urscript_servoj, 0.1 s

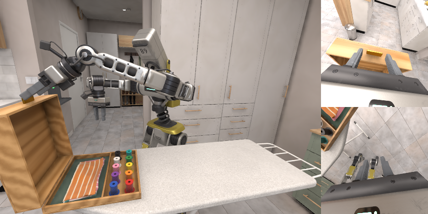R joints 93 40 -83 112 94 -93 50, 403 -117 1024, 5 7 -100, 38 -92 -4, 35. L joints 104 18 -80 54 92 -54 0, 694 43 1222, 65 -50 -57, -60 -80 0, 66. Torso joints 421. Base. Camera 789 643 1310, -74 -62 -26, -64 77 2
servoj([1.6285, 0.6945, -1.4444, 1.9598, 1.6454, -1.6276, 0.8796]) # right
rq_move(175) # right
servoj([1.8092, 0.3149, -1.3973, 0.9437, 1.6062, -0.9390, 0.0074]) # left
rq_move(103) # left
set_torso([0.421])
set_base([0.000, 0.000, 0.0000])

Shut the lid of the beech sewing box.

servoj([1.8062, 0.2928, -1.3978, 0.9124, 1.6051, -0.9408, -0.0078]) # left
set_base([0.000, 0.000, -0.0003])
